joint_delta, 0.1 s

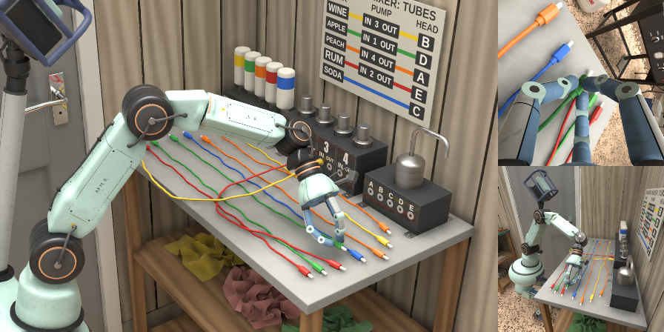R joints 20 18 82 -46 62 156, 507 -349 51, -5 -72 -69, -89 -28 36, 10, tips 0 -12 146, 9 5 144, -13 10 147. Torso joints 20. Base. Camera -453 -1343 975, 51 71 -48, 82 -58 1

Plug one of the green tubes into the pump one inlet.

R500500500500500501490t500504498i501501501m504493497 B500500500
